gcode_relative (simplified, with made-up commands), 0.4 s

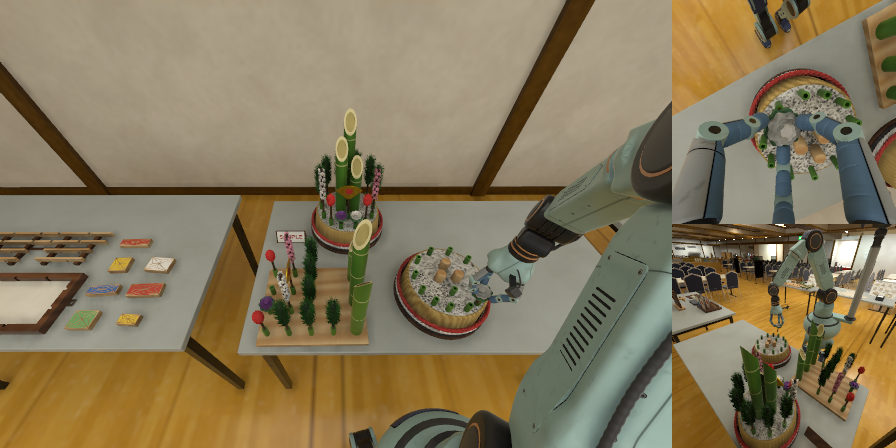R 305 -234 220, -3 15 -99, 91 41 3, 37, tips 0 -28 146, 21 12 146, -24 13 146. Base. Camera 48 197 817, 67 -11 -73, -16 -99 0

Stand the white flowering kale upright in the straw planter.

G91 G1 X-1.2 Y-1.5 Z-9.4 A0.3 B-0.1 C0.0 S22.2
M100 (thumb) 0.0 -2.1 1.3
M100 (index) 3.1 1.1 1.8
M100 (middle) -3.1 2.8 2.0
